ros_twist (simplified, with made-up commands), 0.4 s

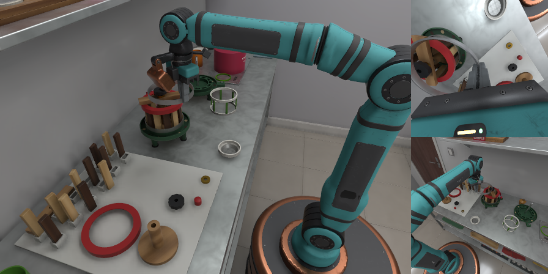R 491 -322 1076, 1 1 -100, -44 90 0, 3. Base. Camera 600 414 1499, -18 -76 -62, -97 25 -2

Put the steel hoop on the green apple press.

twist: {linear: {x: -0.104, y: -0.214, z: 0.013}, angular: {x: 0.00, y: 0.00, z: 0.03}}
gripper: {position: 0.000}
cmd_vel: {linear: {x: 0.000, y: 0.000}, angular: {z: 0.000}}
